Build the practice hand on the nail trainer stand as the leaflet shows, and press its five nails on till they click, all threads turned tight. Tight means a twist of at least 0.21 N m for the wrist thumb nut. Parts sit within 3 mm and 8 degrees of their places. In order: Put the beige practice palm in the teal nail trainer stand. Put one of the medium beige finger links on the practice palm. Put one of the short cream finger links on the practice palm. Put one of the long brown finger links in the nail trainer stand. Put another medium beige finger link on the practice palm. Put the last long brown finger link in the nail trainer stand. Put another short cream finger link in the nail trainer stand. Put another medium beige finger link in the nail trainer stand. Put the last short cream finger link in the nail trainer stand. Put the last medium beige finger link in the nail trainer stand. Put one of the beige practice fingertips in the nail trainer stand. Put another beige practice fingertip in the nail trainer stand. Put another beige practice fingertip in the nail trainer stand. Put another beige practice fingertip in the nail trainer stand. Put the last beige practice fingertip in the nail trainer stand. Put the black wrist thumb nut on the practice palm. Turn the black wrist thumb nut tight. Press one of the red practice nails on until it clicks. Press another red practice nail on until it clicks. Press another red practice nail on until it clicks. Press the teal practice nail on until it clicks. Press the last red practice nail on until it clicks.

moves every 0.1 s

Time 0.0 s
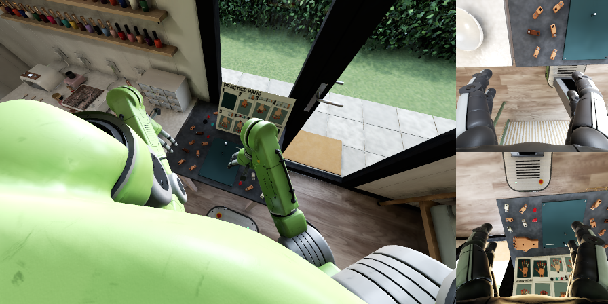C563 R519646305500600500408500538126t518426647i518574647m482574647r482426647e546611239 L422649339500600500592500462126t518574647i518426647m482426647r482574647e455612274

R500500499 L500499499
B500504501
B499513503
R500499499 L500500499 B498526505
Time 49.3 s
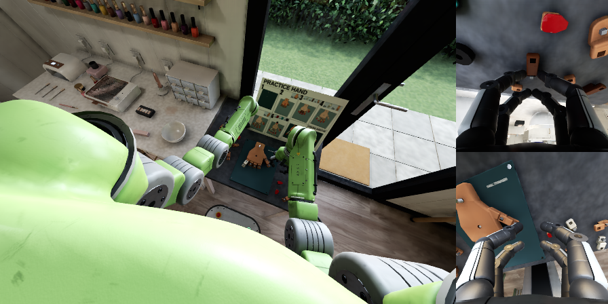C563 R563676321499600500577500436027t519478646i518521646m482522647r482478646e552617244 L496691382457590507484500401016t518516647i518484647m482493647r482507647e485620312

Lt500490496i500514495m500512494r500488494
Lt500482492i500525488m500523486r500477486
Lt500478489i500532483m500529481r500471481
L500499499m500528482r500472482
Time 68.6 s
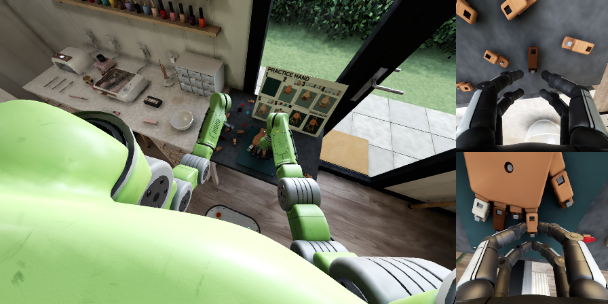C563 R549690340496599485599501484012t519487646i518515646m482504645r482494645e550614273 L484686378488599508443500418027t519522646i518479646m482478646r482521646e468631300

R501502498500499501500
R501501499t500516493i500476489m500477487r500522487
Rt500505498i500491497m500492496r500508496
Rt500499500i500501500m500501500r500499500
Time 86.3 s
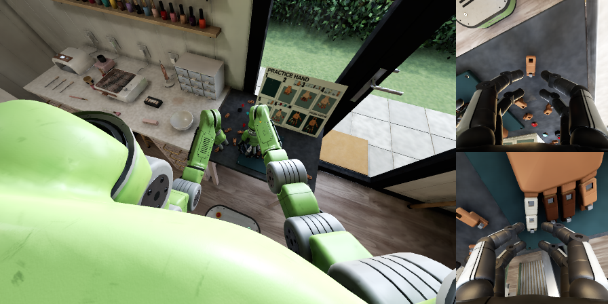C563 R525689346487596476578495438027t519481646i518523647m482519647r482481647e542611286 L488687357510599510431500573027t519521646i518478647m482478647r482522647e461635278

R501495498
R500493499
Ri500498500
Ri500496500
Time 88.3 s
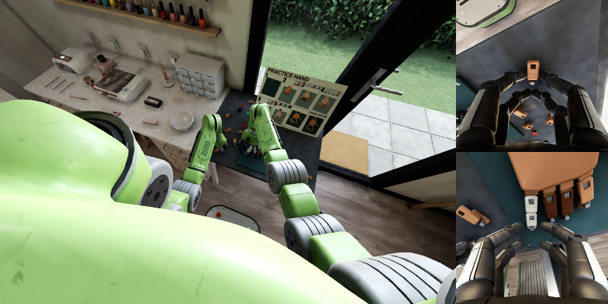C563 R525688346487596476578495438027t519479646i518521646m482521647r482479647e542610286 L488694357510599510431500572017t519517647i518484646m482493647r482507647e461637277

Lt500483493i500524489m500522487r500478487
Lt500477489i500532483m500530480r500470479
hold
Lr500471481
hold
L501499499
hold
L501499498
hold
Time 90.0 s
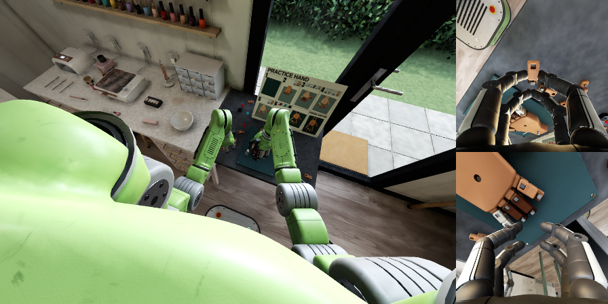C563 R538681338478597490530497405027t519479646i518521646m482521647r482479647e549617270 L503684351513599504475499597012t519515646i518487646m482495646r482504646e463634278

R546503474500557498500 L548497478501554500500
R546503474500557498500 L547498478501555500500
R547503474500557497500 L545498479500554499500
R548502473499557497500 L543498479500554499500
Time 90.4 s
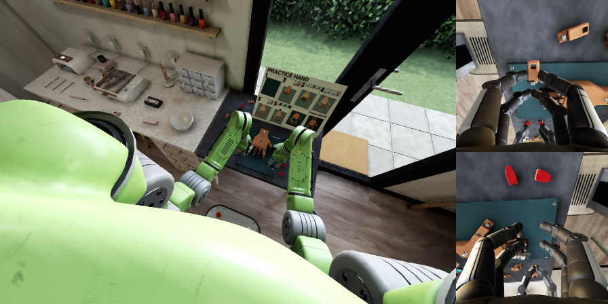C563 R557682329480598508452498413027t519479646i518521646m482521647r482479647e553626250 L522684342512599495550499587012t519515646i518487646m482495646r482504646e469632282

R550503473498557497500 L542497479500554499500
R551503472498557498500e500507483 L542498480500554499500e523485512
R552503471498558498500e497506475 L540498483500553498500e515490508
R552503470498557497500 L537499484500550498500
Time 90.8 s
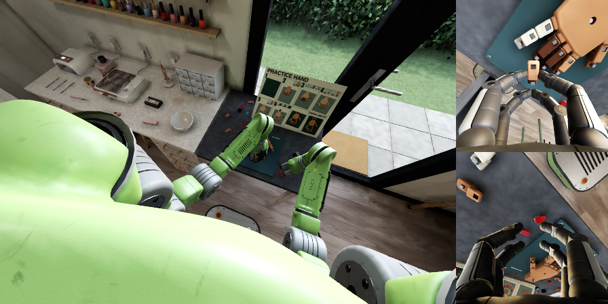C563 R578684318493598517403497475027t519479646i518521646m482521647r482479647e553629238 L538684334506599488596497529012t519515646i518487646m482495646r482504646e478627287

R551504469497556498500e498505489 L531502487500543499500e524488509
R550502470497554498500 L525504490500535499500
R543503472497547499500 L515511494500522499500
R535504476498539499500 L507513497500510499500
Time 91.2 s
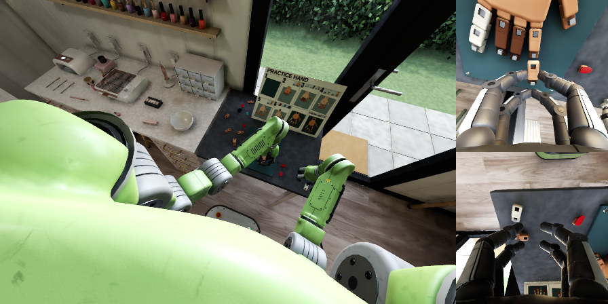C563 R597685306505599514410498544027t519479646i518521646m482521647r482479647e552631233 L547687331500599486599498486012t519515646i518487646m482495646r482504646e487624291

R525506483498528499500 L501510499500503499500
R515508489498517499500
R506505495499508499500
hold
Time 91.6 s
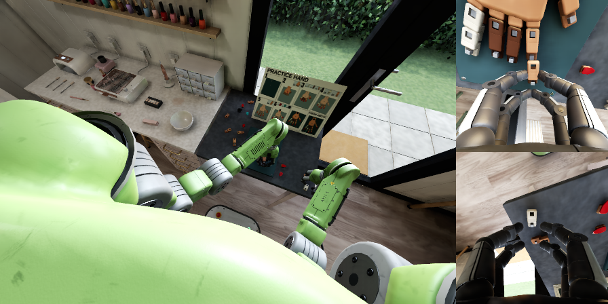C563 R604688302508599511422500563027t519479646i518521646m482521647r482479647e552633233 L548689331501599486599497485012t519515646i518487646m482495646r482504646e487624291

R500499499
R499499499500500500500
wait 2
L498499500
R498499500
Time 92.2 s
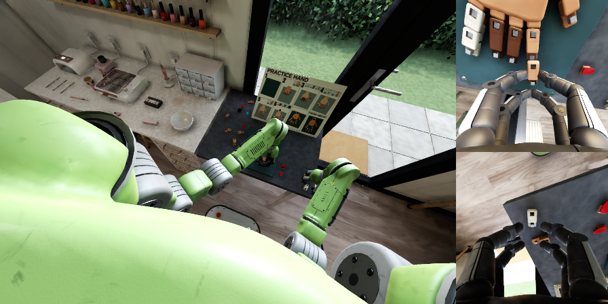C563 R603688302508599511422500563027t519479646i518521646m482521647r482479647e552633233 L547689331501599486599497485012t519515646i518487646m482495646r482504646e487625291

hold
hold
hold
Re501506501 L499503502500501500500e501505502
L499505504499501500500
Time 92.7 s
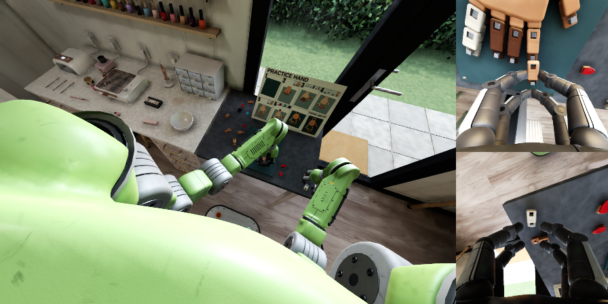C563 R603687302508599511422500563027t519479646i518521646m482521647r482479647e552633233 L547688331501599486599497484012t519515646i518487646m482495646r482504646e487624291

L499505503499501500500
L500501502
L499502501
L499501501
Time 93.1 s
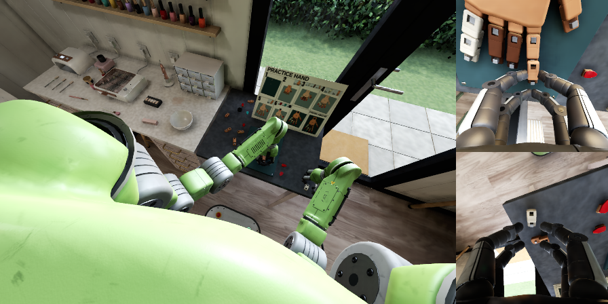C563 R603686302509599511422500563027t519479646i518521646m482521647r482479647e552632233 L547689332501599485599497483012t519515646i518487646m482495646r482504646e488624292

L498501501
hold
L498501500
L499501499
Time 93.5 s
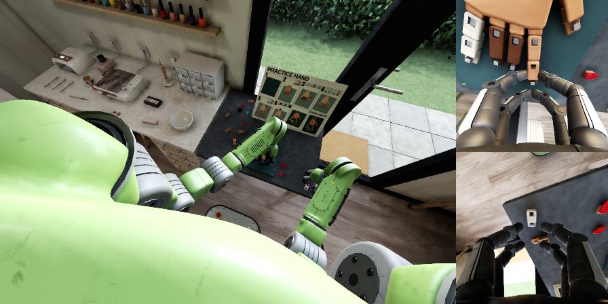C563 R603686302508599511422500563027t519479646i518521646m482521647r482479647e552632233 L547690333501599485599497483012t519515646i518487646m482495646r482504646e488624292

hold
hold
hold
L500501499
L500502499500500501500t500484493i500523489m500522487r500478487
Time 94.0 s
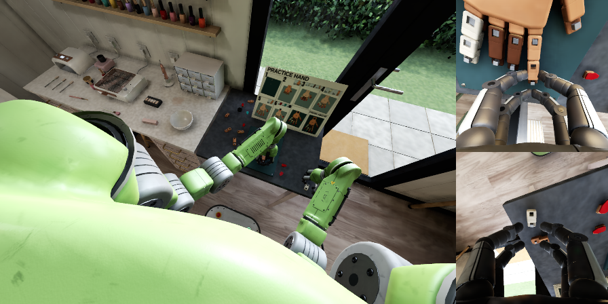C563 R603686302508599511422500563027t519479646i518521646m482521647r482479647e552632233 L547690333501599485599497484012t519515646i518487646m482495646r482504646e488624292

L500502499t500494498i500508497m500508496r500492496
Lt500501500i500499500m500499500r500501500
Lt500501500i500499500m500499500r500501500
Lt500502500i500499500m500499500r500501500
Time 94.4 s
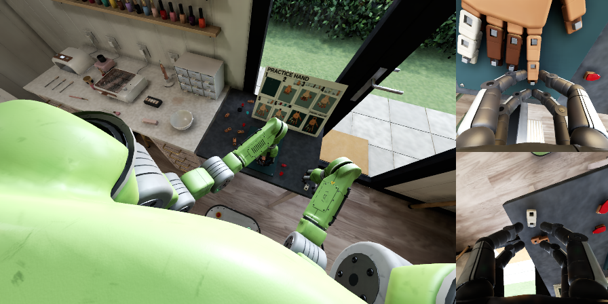C563 R603686302508599511422500563027t519479646i518521646m482521647r482479647e552632234 L547691333500599485599498484016t519517646i518485646m482493646r482507646e488624292

Lt500502500i500498500m500498500r500501500
Lt500504500i500496500m500495500r500505500
Lt500505500i500496500m500490500r500511500
Lt500502500i500498500m500491500
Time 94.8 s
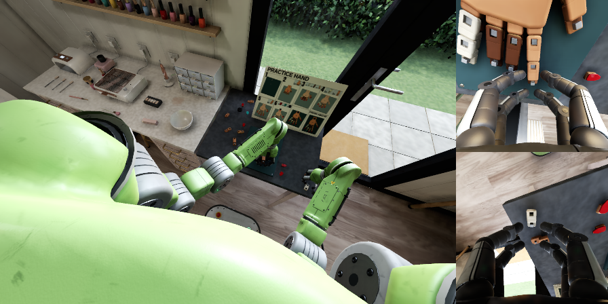C563 R603686302508599511422500563027t519479646i518521646m482521647r482479647e552632233 L547691332500599485599498483024t519522646i518481646m482486646r482514646e488624292

Lt500499500m500493500r500508500
Lt500497500
hold
L499498500
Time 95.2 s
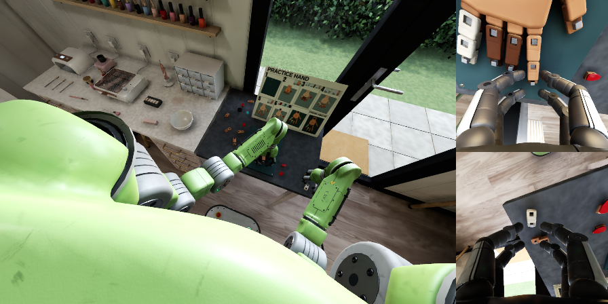C563 R603686302508599511422500563027t519479646i518521646m482521647r482479647e552632233 L547691332500599485599498483022t519519646i518481646m482481646r482519646e488624292

L499495499
L499493499
hold
hold
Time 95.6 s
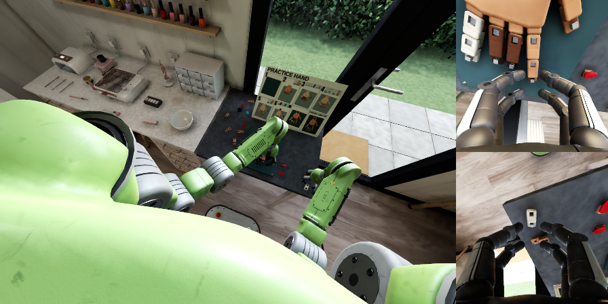C563 R603686302508599511422500563027t519479646i518521646m482521647r482479647e552632233 L547689332500599485599498483022t519519646i518481646m482481646r482519646e488624292

hold
hold
R499507500 L496487502
R500514500t500502500i500498500m500497500r500503500 L492476507501499500500
R499515499t500505500i500495500m500495500r500506500 L480475519503498500500
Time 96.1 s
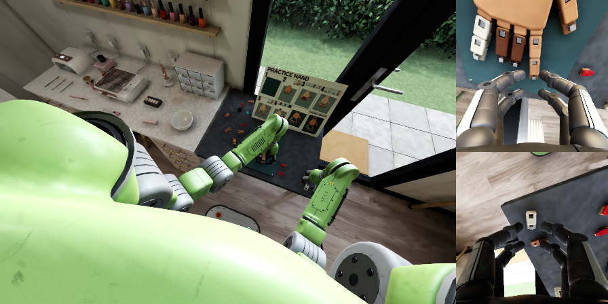C563 R603689302508599511422500563026t519479646i518521646m482521647r482479647e552633233 L546684334500599486599498484022t519519646i518481646m482481646r482519646e487623292

R499511499m500495500 L467481531504497500500t500503500i500497500m500497500r500502500
Rt500505500i500495500m500494500r500506500 L457485541504496500500
R499502500t500505500i500495500m500494500r500506500 L453488546505496500500
Rt500505500i500495500m500494500r500506500 L452490547505495501500
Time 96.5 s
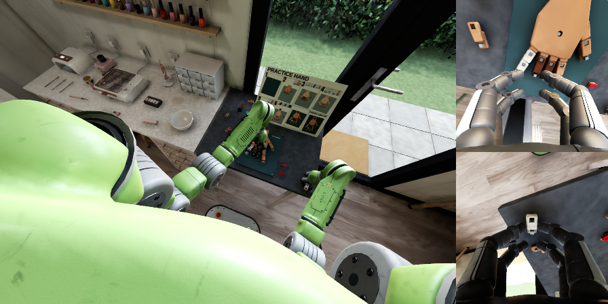C563 R603692302508599511422500563016t519485647i518516647m482514647r482486647e552634233 L531678349502600491599497489027t519522646i518479646m482478646r482521646e481621295

Rt500499500i500500499m500494500r500506500 L453491545506495502500
R500499499500501500500m500494500r500506500 L459491540505496501500
Rm500494500r500506500 L466495533504497501500
Rt500506498i500494498m500494497r500506497 L476500523503498501500
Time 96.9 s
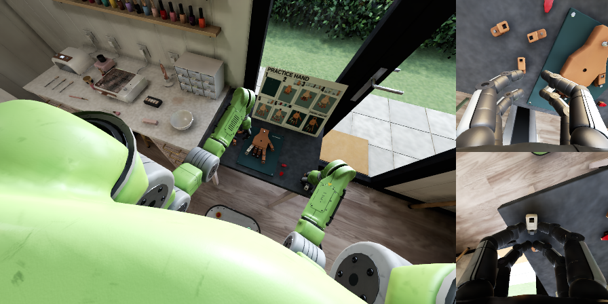C563 R604692302508599511423500564017t519484647i518517646m482508647r482493647e553634233 L514675366501600498600499495028t519522646i518478646m482478646r482521646e476620300

Rt500514495i500481493m500484491r500516491 L485504514503499501500
R499500499t500522490i500471486m500474483r500526483 L493504506
Rt500523488i500468483m500472481r500529481
Rt500522489m500472482r500528482
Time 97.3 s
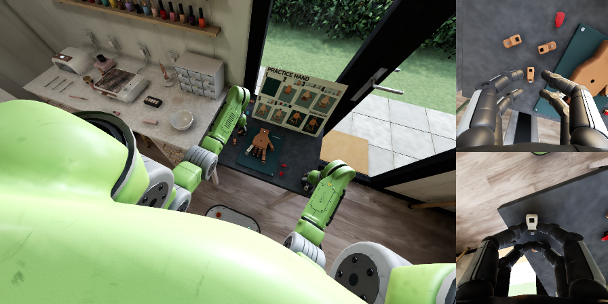C563 R603692302508599511423500564012t519487646i518514646m482505645r482495645e552634233 L510676370500600500600500496028t519522646i518478646m482478646r482521646e475620302

hold
hold
L499499499
R500499499
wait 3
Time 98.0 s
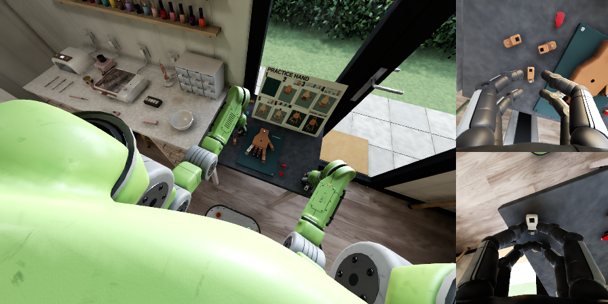C563 R603692302508599511423500564012t519487646i518514646m482505645r482495645e552634233 L510676370500600500600500496028t519522646i518478646m482478646r482521646e475620301

R499487500500498500500
R495476502500494500500
R483474510500480499500
R470481517500465499500
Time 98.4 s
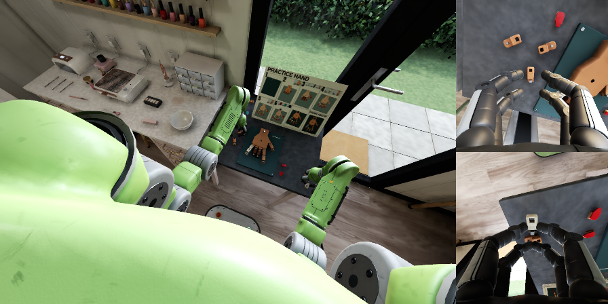C563 R599684305507599512412501548012t519487646i518514646m482505645r482495645e552632233 L510676370500600500600500496028t519522646i518478646m482478646r482521646e475620301

R460489521500453500500
R456495523500447500500
R455498522500445500500
R454498521500444500500
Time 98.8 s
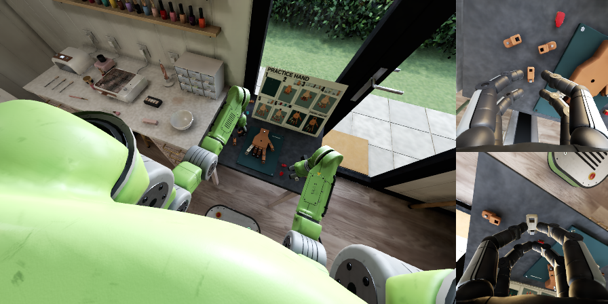C563 R581682314498599513403501476012t519487646i518514646m482505645r482495645e552630235 L510676370500600500600500496028t519522646i518478646m482478646r482521646e475620301

R454498520501444500500
R455498519501444500500
R456498517501445501500
R456498516501444501500e499489520 Le500501501
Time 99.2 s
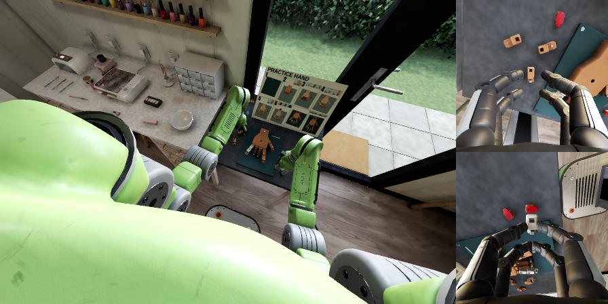C563 R563682322489599508449502414012t519487646i518514646m482505645r482495645e552628241 L510676370500600500600500496028t519522646i518478646m482478646r482521646e476620301

R458498516501444501500
R460498515501444500500
R462499515501445501500
R464498515501445501500
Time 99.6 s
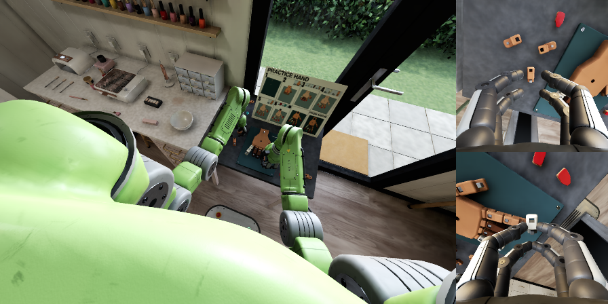C563 R546682328486599498526502403012t519487646i518514646m482505645r482495645e551624251 L510677370500600500600500496028t519522646i518478646m482478646r482521646e476621301

R466498516501446501500
R468499515501448501500
R473502513501455501500
R478505511501463501500
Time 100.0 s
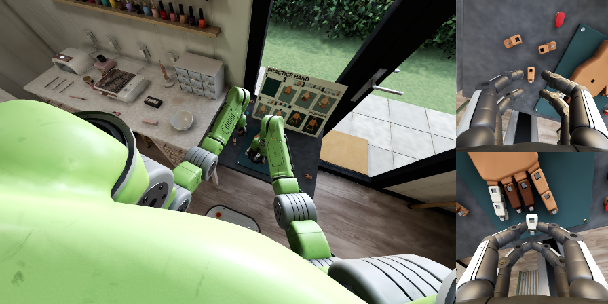C563 R534683334489599489582503442012t519487646i518514646m482505645r482495645e547619262 L510677370500600500600500496028t519522646i518478646m482478646r482521646e476621301

R486510507501477501500
R494513503501489501500
R499510499
R500503499
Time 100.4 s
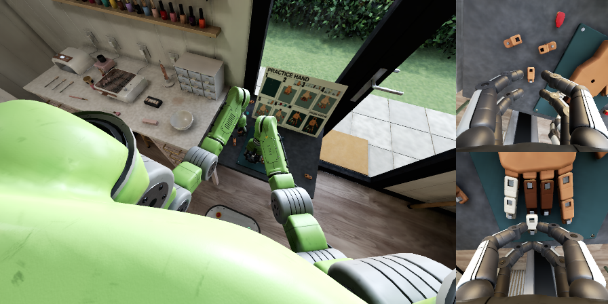C563 R531687335490599488590503456012t519487646i518514646m482505645r482495645e545619266 L510677370500600500600500496028t519522646i518478646m482478646r482521646e476621301

R500500499501500500500
R500499499
hold
R501501501500500501500
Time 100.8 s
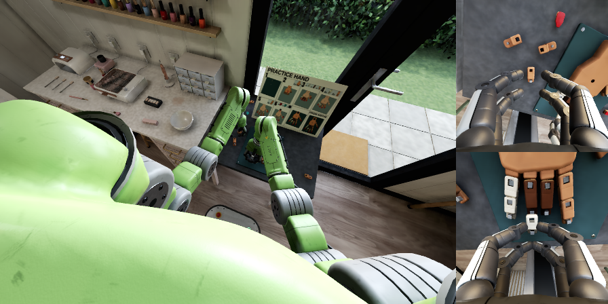C563 R531687336490599489590504456012t519487646i518514646m482505645r482495645e545619266 L510677370500600500600500496028t519522646i518478646m482478646r482521646e476621301

R502504502500500502500
R502504501
R502503500
R501501501
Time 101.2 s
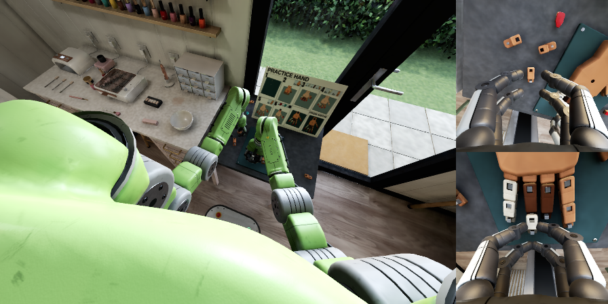C563 R532689336489599489590505456012t519487646i518514646m482505645r482495645e546619267 L510677370500600500600500496028t519522646i518478646m482478646r482521646e475621301

R501501501
R500500501
R500501500
R500501499
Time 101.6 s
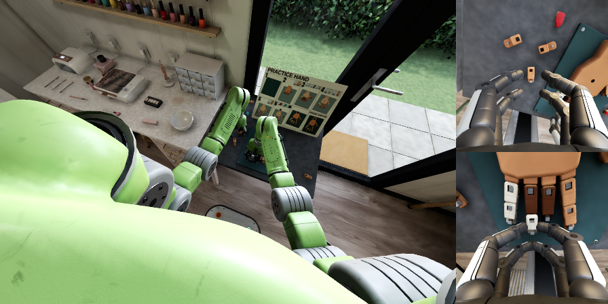C563 R532689337489599489590505456012t518487646i518514646m482505645r482495645e546619268 L510677370500600500600500496028t519522646i518478646m482478646r482521646e476621301

hold
R501501499
hold
hold
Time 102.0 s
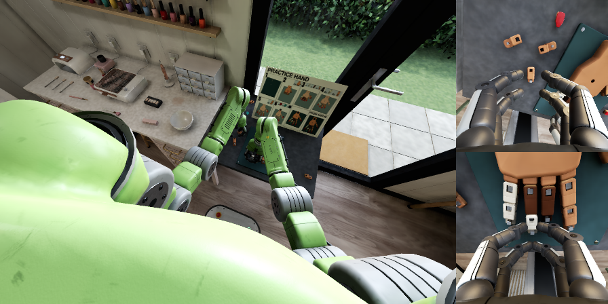C563 R532690337489599489590505456012t518487646i518514646m482505645r482495645e546619268 L510677370500600500600500496028t519522646i518478646m482478646r482521646e476621301

R500499499
hold
R499500499500502500500
R498501500499503500500
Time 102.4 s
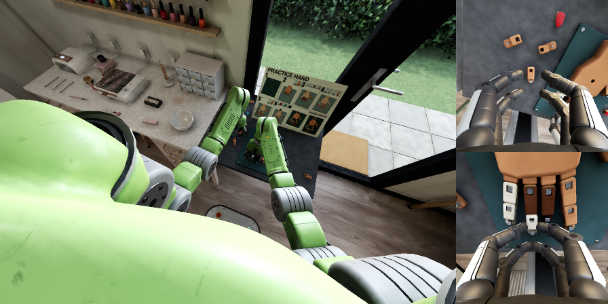C563 R532690337489599489589505455012t518487646i518514646m482505645r482495645e546619267 L510677370500600500600500496028t519522646i518478646m482478646r482521646e476621301

R497501500499503500500
R498501500500503501500t500516493i500476489m500479488r500522488
R499500500t500506498i500491497m500492497r500508497
Rt500499500i500501500m500501500r500499500
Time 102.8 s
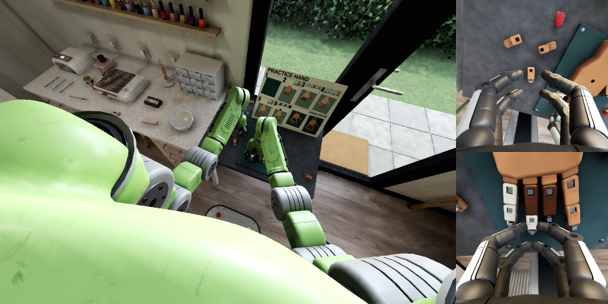C563 R531690337488599489587506452013t519486647i518515646m482506646r482494646e546620268 L510677370500600500600500496028t519522646i518478646m482478646r482521646e476621301

Rt500499500i500501500
Rt500499499i500501499m500501499r500499499
Rt500498499i500502499m500502499r500498499
Rt500495500i500505500m500506500r500494500
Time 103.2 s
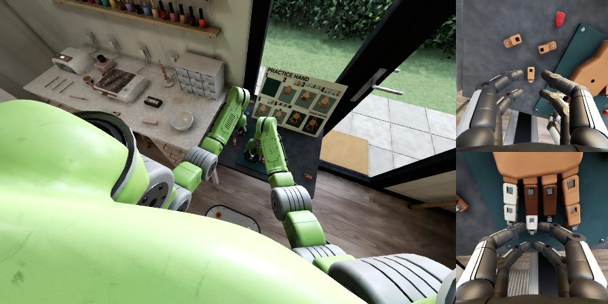C563 R531690337487599489587506452018t518483646i518517645m482508645r482492645e546620268 L510677370500600500600500496028t519522646i518478646m482478646r482521646e476621301

Ri500506501m500510501r500490501
Rt500498500i500503501m500509501r500490501
Rt500501500i500500501m500506501
Rt500501500i500497500
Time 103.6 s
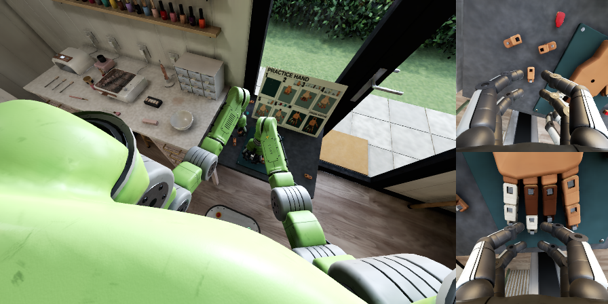C563 R531690337487599489587506452025t518481646i518521647m482518646r482482646e546620268 L510677370500600500600500496028t519522646i518478646m482478646r482521646e476621301

R500499499
R500498499m500501500
R500495499
R500494499
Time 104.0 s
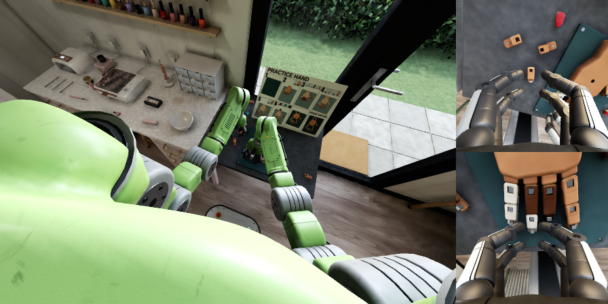C563 R531689337487599489587506452022t518481646i518519646m482519646r482481646e546620268 L510677370500600500600500496028t519522646i518478646m482478646r482521646e476621301

R500495499
hold
hold
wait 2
R502488498500505500500 L499505492497500500500
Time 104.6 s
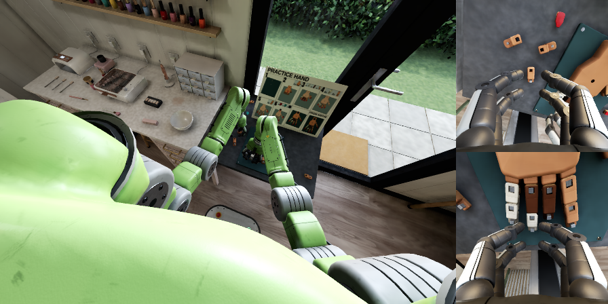C563 R531689337487599489587506452022t519481646i518519646m482519646r482481646e546619268 L510677370500600500600500496028t519522646i518478646m482478646r482521646e476621301

R505478497500512499500 L498512484493500500500
R512479495500526499500 L497516479491500501500
R519489493499540500500t500498500i500503500m500503500r500497500 L497517479491500501500
R525496493499551500500 L498516485494500500500
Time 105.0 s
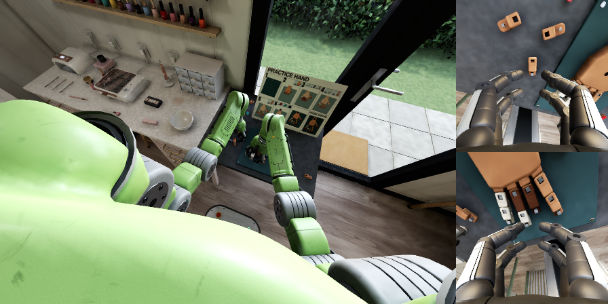C563 R536682336485599493566505425023t519480646i518519646m482519646r482481646e548620263 L509683363499599489600500496028t519522646i518478646m482478646r482521646e475622300

R528499494499556500500 L499514492497500500500
R530501494499558499500 L499508497
R532502493499559499500
R533501494499559499500
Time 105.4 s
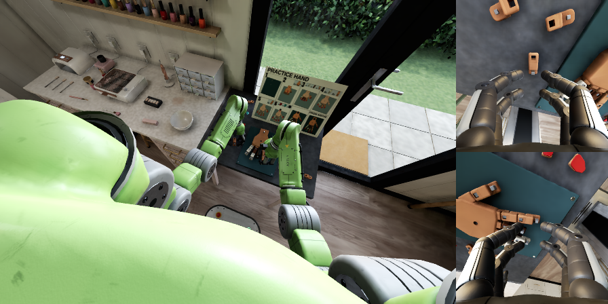C563 R548682334485599505491504401027t518479646i518522646m482522646r482478646e551626254 L509687361499599486600500496028t519522646i518478646m482478646r482521646e475623300

R534501493499559500500
R536501493499559500500 L500499499
R538502492499559500500e504504488 Le501501501
R539501492499558500500
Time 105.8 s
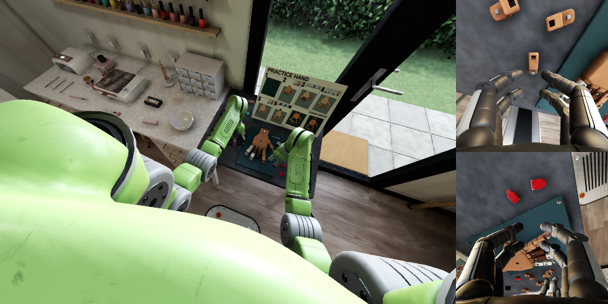C563 R563683332493599514420503440027t518479646i518522646m482522646r482478646e553629248 L509687361499599487600500496028t519522646i518478646m482478646r482521646e475623300

R539501490499558500500
R540501488500559500500
R540500487500559500500
R539501485500559501500
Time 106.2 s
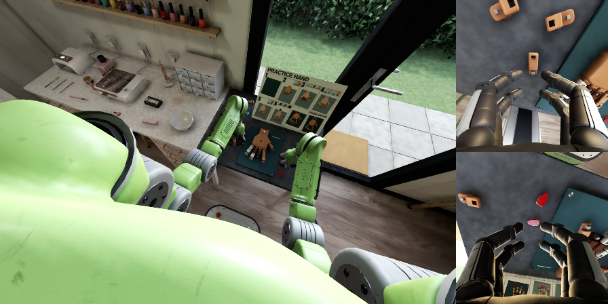C563 R580683327504599515402501519027t518479646i518522646m482522646r482478646e554631245 L509687361499599487600500496028t519522646i518478646m482478646r482521646e475624300

R539501484500559500500
R538501482499559500500
R538500481499559500500
R536500480500558500500
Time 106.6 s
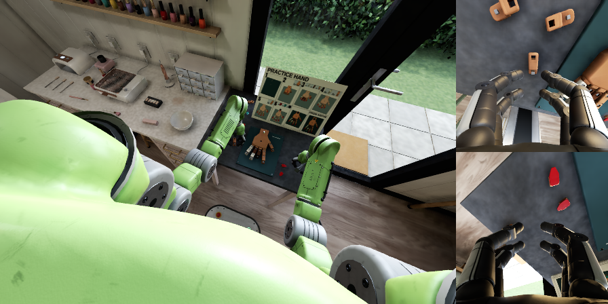C563 R596684320512599507449501586027t518479646i518522646m482522646r482478646e557632246 L509687361499599487600500496028t519522646i518478646m482478646r482521646e475624300

R533501480501556500500
R528502482501549500500
R522502486500541500500
R515505489500529500500
